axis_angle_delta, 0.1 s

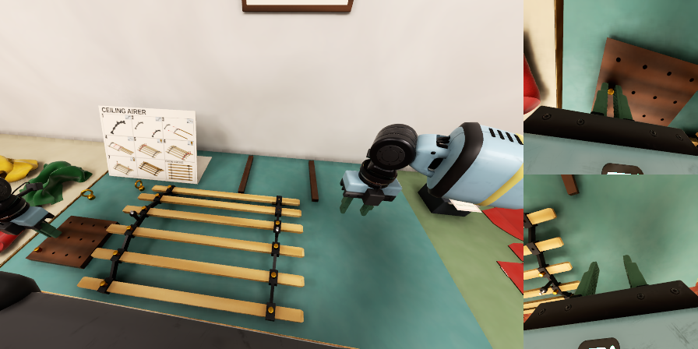R 486 -201 157, 0 0 -100, 1 -100 0, 44. L 350 717 36, 1 -1 -100, 4 -100 1, 11. Base. Head 8 44. Camera 173 11 562, 71 10 -69, 14 -99 0

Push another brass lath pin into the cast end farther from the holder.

right position: 0.0 0.0 0.0; rotation: -0.86 0.51 -0.07 0.1
left position: 0.0 0.0 0.5; gripper: 0.0
base: 0.0 0.0 0.0
head: 0.2 -0.1
